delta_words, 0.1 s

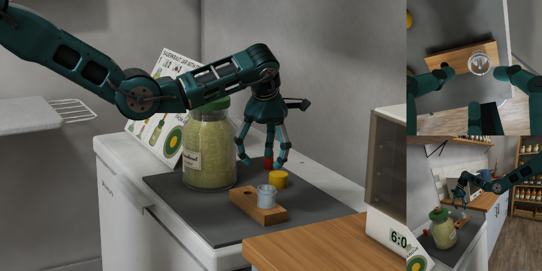R 135 512 1410, -1 100 0, -31 -1 -95, 59, tips 0 -38 152, 33 19 153, -33 19 152. Base. Camera 663, 0 31 95, 100 1 0

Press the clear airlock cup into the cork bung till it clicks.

R right 5 down 21 near 10 cw 1 tipright 1 close 1t500500500i500499500m500500500 B500500500
